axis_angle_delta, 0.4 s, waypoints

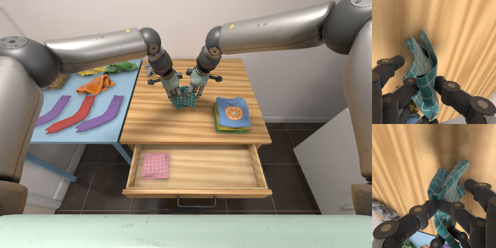R 704 -36 947, 39 19 -90, -92 9 -38, 0, tips 0 -5 143, 23 47 152, 0 11 147, -23 45 152. L 701 49 933, 39 -19 -90, 92 9 38, 1, tips 0 7 144, 23 -46 152, 0 -12 148, -23 -45 152. Base. Head 0 54. Camera 129 0 1443, 58 0 -82, 0 -100 0

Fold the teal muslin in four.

right position: 3.9 -0.1 -1.6; rotation: -0.02 -0.98 -0.18 2.2; thumb: 0.0 0.3 -0.2; index: 0.0 0.0 0.0; middle: 0.0 -0.7 -0.3; ring: 0.0 0.0 0.0
left position: 3.9 0.0 -1.5; rotation: -0.02 -0.98 0.19 2.1; gripper: 0.0; thumb: 0.0 -0.5 -0.2; index: 0.0 0.0 0.0; middle: 0.0 0.7 -0.2; ring: 0.0 -0.1 0.0
base: 0.0 0.0 0.0
head: 0.1 0.0
